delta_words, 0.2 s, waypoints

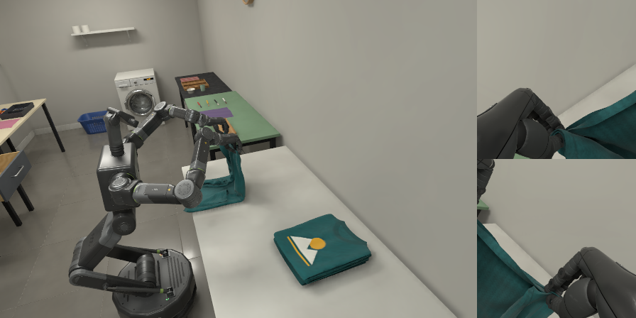R -62 695 1312, 34 92 21, 78 -40 48, 0, tips 14 34 124, 24 45 124, 5 47 126, -13 47 122, -28 49 109. L -124 693 1512, 38 92 12, -87 40 -28, 0, tips 14 -37 124, 18 -51 125, 4 -48 125, -13 -47 122, -28 -49 110. Base. Camera 1817, -4 50 87, 100 7 0

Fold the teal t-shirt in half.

R right 18 up 1 away 5 tipaway 0t503518494i496492496m500494496r500500500l501500500 L right 18 up 1 away 5 tipaway 0t503482493i502514494m501506497r500500500l500499500 B485500500
